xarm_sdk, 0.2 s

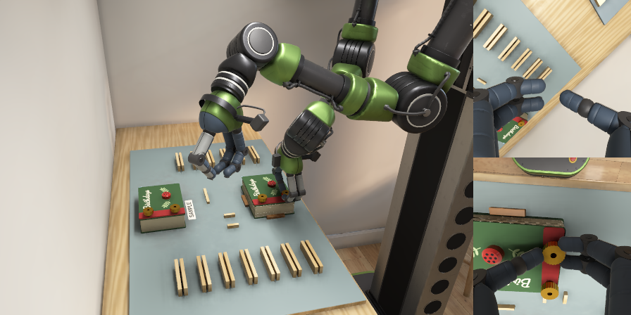R 388 29 882, 1 0 -100, -16 99 0, 14, tips 0 -17 128, 12 15 130, -12 15 130. L 618 267 1112, 12 18 -98, 75 63 21, 16, tips 0 17 129, 12 -16 131, -12 -16 131. Base. Camera 726 867 1484, -21 -85 -48, -97 23 1
right.set_servo_cartesian([387.8, 28.5, 882.1, -179.9, 0.4, -171.0])
right.set_gripper_position(96)
right.move_thumb(0.0, -16.5, 128.4)
right.move_index(11.5, 14.9, 129.6)
right.move_middle(-11.5, 14.9, 129.8)
left.set_servo_cartesian([617.6, 266.7, 1112.1, 167.9, -3.4, 130.5])
left.set_gripper_position(105)
left.move_thumb(0.0, 17.0, 129.1)
left.move_index(11.5, -15.6, 130.5)
left.move_middle(-11.5, -15.9, 130.5)
base.move(0.0, 0.0, 0.0)

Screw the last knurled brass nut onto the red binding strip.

right.set_servo_cartesian([388.9, 29.0, 881.9, -179.6, 0.3, -184.1])
right.set_gripper_position(0)
right.move_thumb(0.0, -11.0, 125.4)
right.move_index(11.5, 9.9, 128.1)
right.move_middle(-11.5, 10.4, 128.3)
left.set_servo_cartesian([617.7, 266.9, 1112.0, 167.9, -3.4, 130.5])
left.set_gripper_position(104)
left.move_thumb(0.0, 16.2, 128.9)
left.move_index(11.5, -15.4, 130.3)
left.move_middle(-11.5, -16.0, 130.4)
base.move(0.2, 0.1, 0.0)
